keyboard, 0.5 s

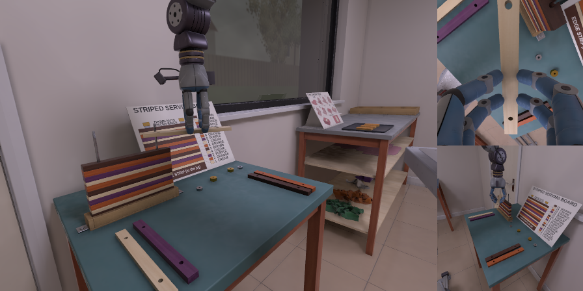R -59 76 543, 1 100 0, -21 1 98, 16, tips 19 -16 146, 18 16 145, -18 16 145, -18 -16 146. Base. Camera 1132, -1 23 97, 100 4 0

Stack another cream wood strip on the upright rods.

> a109 r47 s3 q25 x15
